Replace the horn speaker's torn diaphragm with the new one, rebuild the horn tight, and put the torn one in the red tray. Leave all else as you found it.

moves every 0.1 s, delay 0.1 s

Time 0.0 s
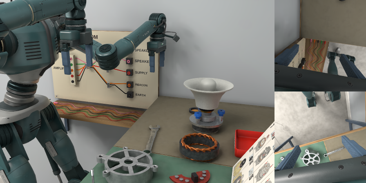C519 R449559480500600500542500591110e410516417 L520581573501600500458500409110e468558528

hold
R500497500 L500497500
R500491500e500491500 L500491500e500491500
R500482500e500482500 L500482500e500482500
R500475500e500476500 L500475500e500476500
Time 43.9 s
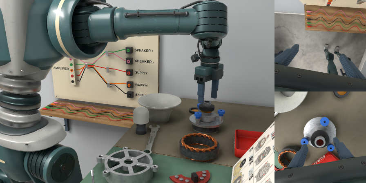C519 R561595498500600500576500565068e542517429 L385562602500600501586500449110e426539546

R500515500
R499508500
R500504500
R500501501
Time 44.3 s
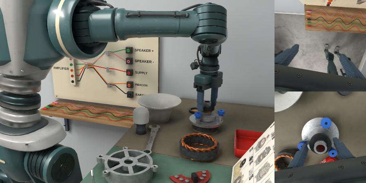C519 R561601498500600500576500565068e542519431 L386562602500600501586500449110e426539546

hold
R500500500
R500500500500500500483
hold
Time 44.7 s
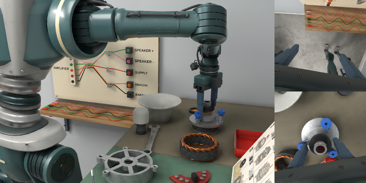C519 R561602498500600500576500566068e542519431 L386562602500600501586500449110e426539546

hold
hold
hold
hold
R500491500500504500495
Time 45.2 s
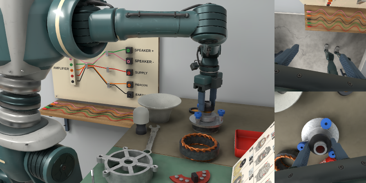C519 R561602498500600500576500565055e542519431 L386562602500600501586500449110e426539546

R500480500500508500500
R500465501500512500500
R501459503500514500500
R508471517500516500500
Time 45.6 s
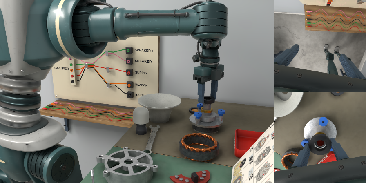C519 R561592499500600500583500555054e542518429 L386562602500600501586500449110e426539546

R514493531500516500500e503492534
R517516541499515500500
R518529543500515500500
R517539540500515500500
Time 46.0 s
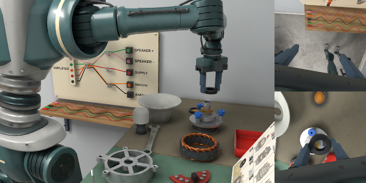C519 R566591512499600499594501535054e542515441 L386562602500600501586500449110e426539546

R516543535501515499500
R511549525501515499500
R506551514501515499500
R503546506501515499500
